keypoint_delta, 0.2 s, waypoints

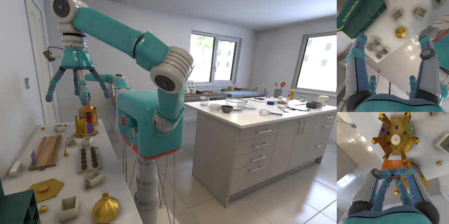R -670 323 1363, 11 99 0, -66 7 75, 1, tips 0 -8 122, 9 0 122, 0 7 123, -7 0 122. L -246 93 471, 0 100 0, -55 0 83, 126, tips 0 73 123, 73 0 123, 0 -73 123, -73 0 123. Base. Camera 577, 1 27 96, 100 -4 0

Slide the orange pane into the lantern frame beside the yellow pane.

R500505502496501503502500496t500514491i480500487m500477484r519500486 L500500500 B500500500
